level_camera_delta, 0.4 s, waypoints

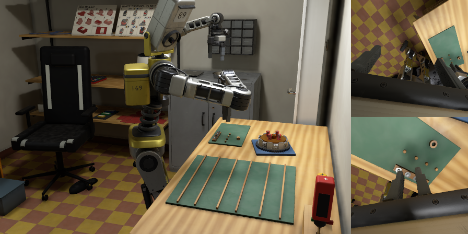R 241 540 1676, 0 100 0, 39 0 -92, 24. L 222 289 2011, 0 100 0, 46 0 -89, 110. Base. Camera 640, 0 30 95, 100 1 0

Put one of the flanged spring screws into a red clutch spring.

R466539526500481501503 L500500500 B500500500
